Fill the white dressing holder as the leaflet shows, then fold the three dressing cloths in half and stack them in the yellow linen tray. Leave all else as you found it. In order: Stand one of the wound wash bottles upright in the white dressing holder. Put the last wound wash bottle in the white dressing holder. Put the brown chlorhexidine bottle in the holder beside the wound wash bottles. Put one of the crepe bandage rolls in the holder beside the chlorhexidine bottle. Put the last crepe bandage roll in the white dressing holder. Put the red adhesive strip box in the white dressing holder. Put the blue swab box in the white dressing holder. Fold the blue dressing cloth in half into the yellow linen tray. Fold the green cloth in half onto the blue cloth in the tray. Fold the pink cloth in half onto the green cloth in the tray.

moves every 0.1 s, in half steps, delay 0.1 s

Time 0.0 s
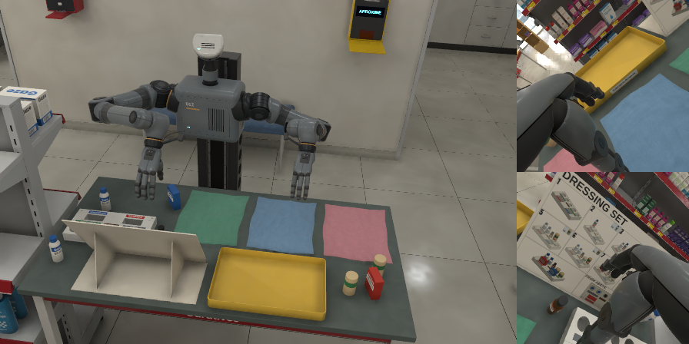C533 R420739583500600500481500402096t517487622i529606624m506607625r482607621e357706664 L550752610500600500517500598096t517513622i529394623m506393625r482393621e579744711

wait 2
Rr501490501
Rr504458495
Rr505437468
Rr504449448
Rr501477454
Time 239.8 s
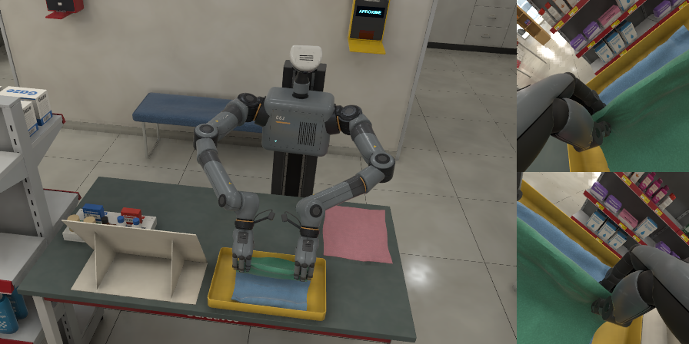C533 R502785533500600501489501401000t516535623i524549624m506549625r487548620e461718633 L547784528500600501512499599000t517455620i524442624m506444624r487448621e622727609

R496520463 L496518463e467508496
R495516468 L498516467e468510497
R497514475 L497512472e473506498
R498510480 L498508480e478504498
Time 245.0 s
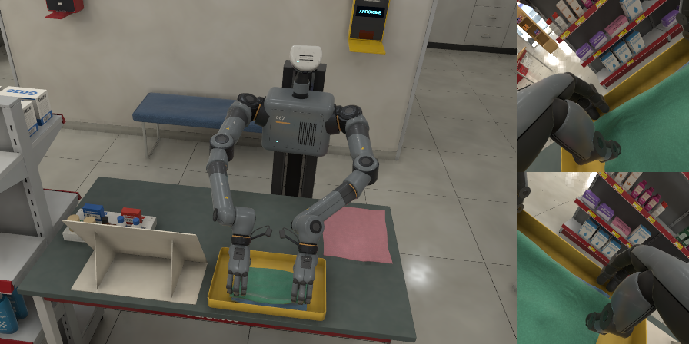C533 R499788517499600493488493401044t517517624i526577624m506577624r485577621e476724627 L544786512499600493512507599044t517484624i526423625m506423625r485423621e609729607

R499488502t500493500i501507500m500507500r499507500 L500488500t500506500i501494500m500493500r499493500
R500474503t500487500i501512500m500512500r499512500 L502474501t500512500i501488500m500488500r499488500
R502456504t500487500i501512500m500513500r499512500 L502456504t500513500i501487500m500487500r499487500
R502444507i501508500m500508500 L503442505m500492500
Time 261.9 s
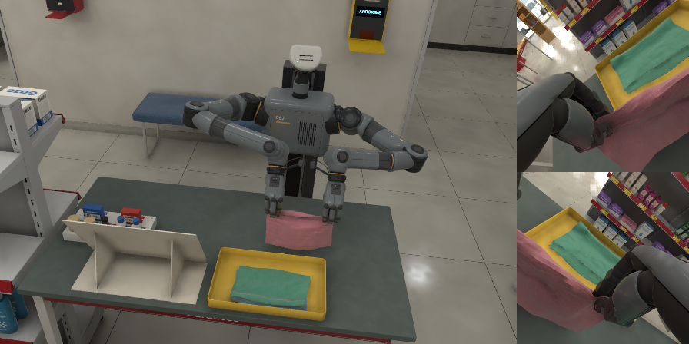C533 R527760580500600500488500401000t514539622i524550625m506559622r487548621e450698643 L572758574500600500511500599000t518458621i524443624m506447623r487450621e659729633

Le497504497
hold
R500500500
hold
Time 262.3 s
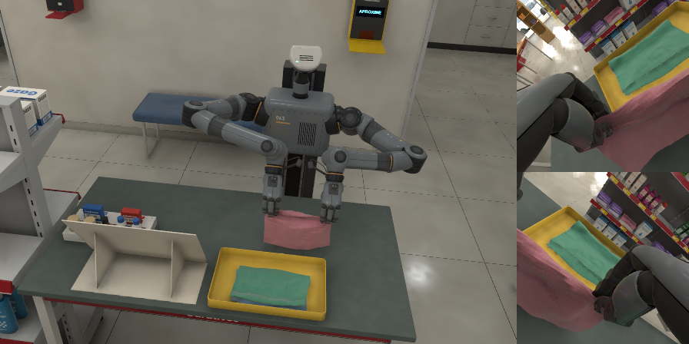C533 R526759580499600501488500401000t514539622i524550625m506559622r487548621e449698644 L571758573500600500511500599000t518458621i524443624m506447623r487450621e658729632

hold
hold
R500500500500498500500
hold
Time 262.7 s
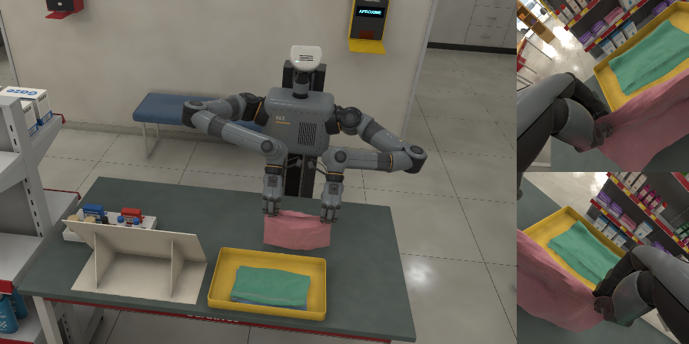C533 R526759580499600500488500401000t514539622i524550625m506559622r487548621e449698644 L571758574500600500511500599000t518458621i524443624m506447623r487450621e658729632

hold
R497498500
R493500499 L496500499
R488502498 L490502497
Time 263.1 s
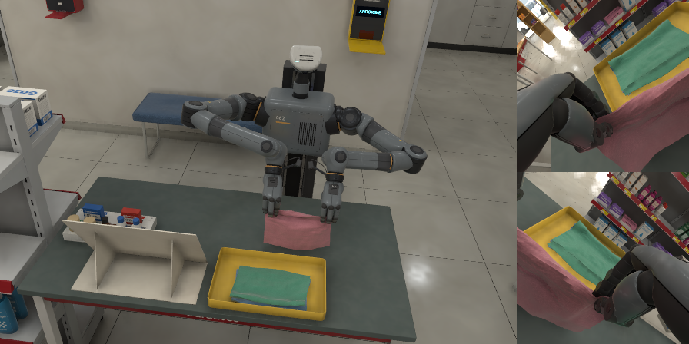C533 R526759580499600500489500401000t514539622i524550625m506559622r487548621e449698644 L571759574500600500511500599000t518458621i524443624m506447623r487450621e658729632

R481504495 L483504496
R475506493 L477506494
R468508492 L469506493
R464508491 L465508492
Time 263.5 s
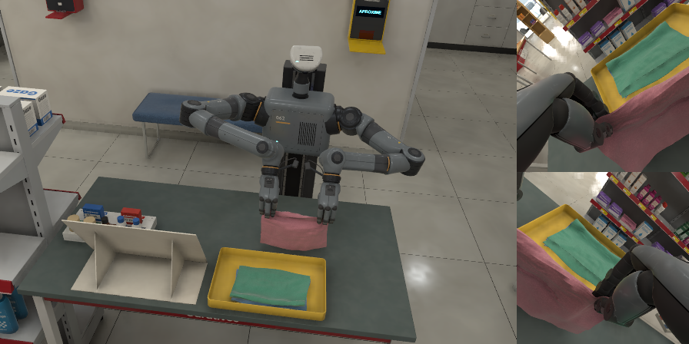C533 R522760579500600500489500401000t514539622i524550625m506559622r487548621e447698646 L568759573500600500511500599000t518458621i524443624m506447623r487450621e655731629

R462508490 L464508491
R462510490 L463510488
R465510486498500499500 L464510484
R467510481 L468510482
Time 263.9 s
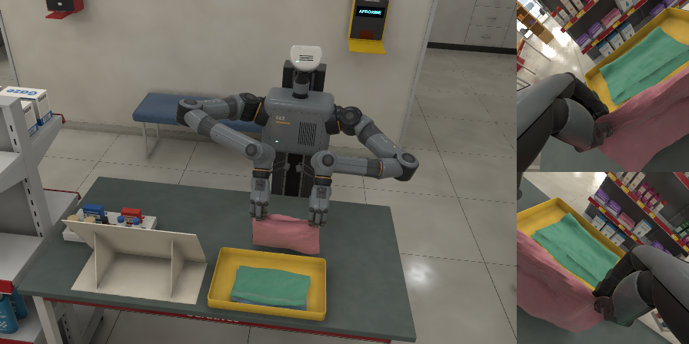C533 R514762577500600501489500401000t514539622i524550625m506559622r487548621e443699650 L559761571500600500511500599000t518458621i524443624m506447623r487450621e648734624

R472512474 L472510477
R476512470 L476512473
R481510466500498500500 L484510466
R487510466 L488510464
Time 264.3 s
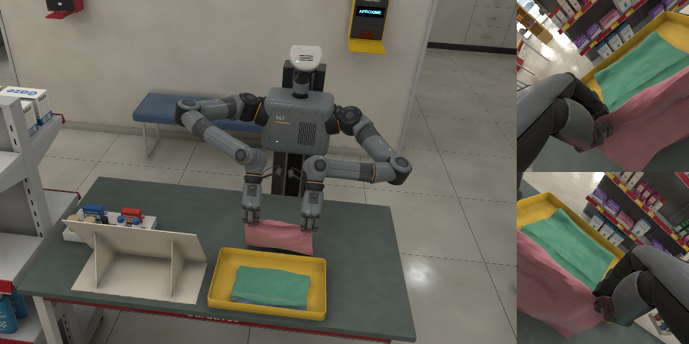C533 R507765571500600500489500401000t514539622i524550625m506559622r487548621e441701651 L553764566500600501511499599000t518458621i524443624m506447623r487450621e641736619

R492510465 L492512462
R495510462 L496510461e486496491
R496512461 L498510462e488496493
R496514463 L498512462e488496493
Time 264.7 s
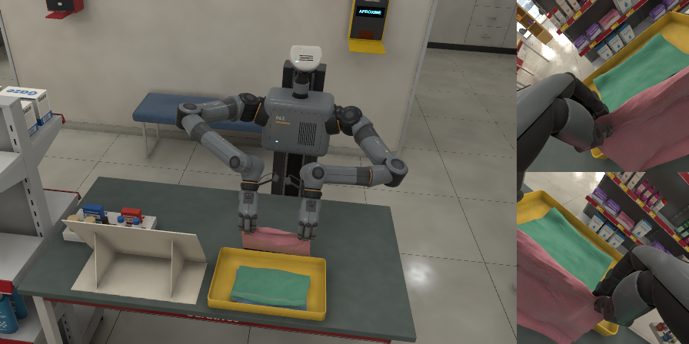C533 R505767563500600500490500401000t514539622i524550625m506559622r487548621e443703648 L551766557500600501511499599000t518458621i524443624m506447623r487450621e637736617

R496514463 L496514463
R495512462 L498514465
R495514465 L498516465
R497516466 L498518465
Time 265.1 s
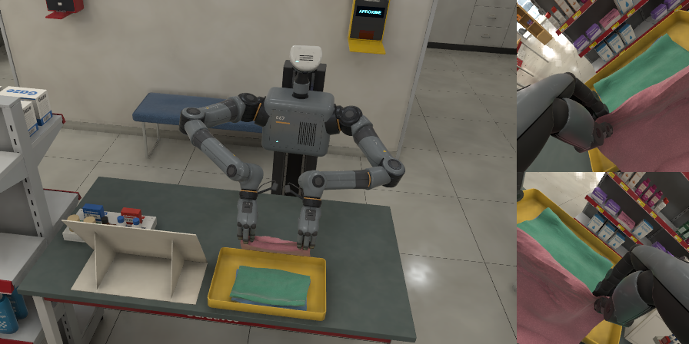C533 R504771554500600500490500401000t514539622i524550625m506559622r487548621e448707643 L550769548500600501511499599000t518458621i524443624m506447623r487450621e633736615

R495518465 L498518465
R495520465 L498518465
R497520466 L498518465497500500500
R495520468 L498518465
